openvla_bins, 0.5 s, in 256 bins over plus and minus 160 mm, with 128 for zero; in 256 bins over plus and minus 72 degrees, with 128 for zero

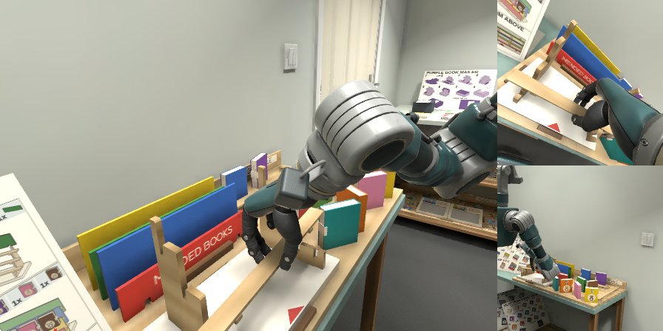R 35 130 401, 8 92 38, -78 -18 61, 21, tips 14 28 125, 24 64 126, 6 65 125, -10 42 56, -22 42 50. Base. Camera 373, -5 -94 -34

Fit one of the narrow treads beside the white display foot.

128 139 129 128 128 128 18 128 128 128 128 128 128 128 128 128 128 128 128 128 128 128 128 128 128
